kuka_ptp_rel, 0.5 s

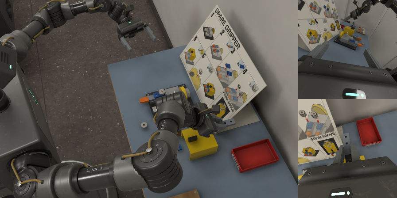R joints 118 28 -124 100 -58 -26 -11, 697 -265 130, 72 -13 -68, -17 -98 0, 21. L joints 63 49 -55 77 -49 50 -130, 612 223 122, 10 -99 -12, -99 -10 5, 110. Torso joints 635. Base. Camera 263 -701 1190, 20 51 -84, 90 -43 -5

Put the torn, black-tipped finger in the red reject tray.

R: PTP_REL {A1 -7.53, A2 6.34, A3 0.55, A4 -20.86, A5 12.94, A6 8.23, A7 -24.47}
R: GRIP(0.0)
